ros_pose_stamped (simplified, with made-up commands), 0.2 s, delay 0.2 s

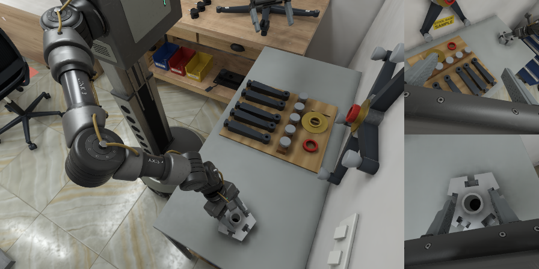R 639 -368 69, 57 -7 -82, -13 -99 -1, 62. L 499 191 389, 57 -59 -58, -71 -71 3, 110. Camera 693 -576 884, -32 45 -83, 87 50 -7
right_pose: {position: {x: 0.6387, y: -0.3678, z: 0.0694}, orientation: {x: 0.952, y: -0.062, z: 0.299, w: 0.017}}
right_gripper: {position: 0.0622}
left_pose: {position: {x: 0.4994, y: 0.1906, z: 0.3894}, orientation: {x: 0.822, y: -0.335, z: 0.421, w: 0.187}}
left_gripper: {position: 0.1100}

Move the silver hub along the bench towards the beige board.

right_pose: {position: {x: 0.6411, y: -0.3683, z: 0.0572}, orientation: {x: 0.952, y: -0.062, z: 0.299, w: 0.017}}
left_pose: {position: {x: 0.4994, y: 0.1904, z: 0.3894}, orientation: {x: 0.822, y: -0.335, z: 0.421, w: 0.187}}
